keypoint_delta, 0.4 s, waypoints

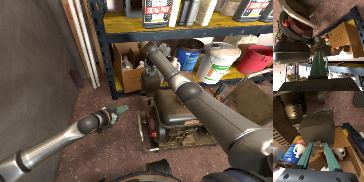R 100 487 631, 9 89 44, -99 2 17, 39. L -59 510 354, 52 51 68, -79 0 61, 0. Camera 1040, 0 73 68, 100 0 0

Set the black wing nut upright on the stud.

R499501499527497498478499506 L500500500469500524532500475
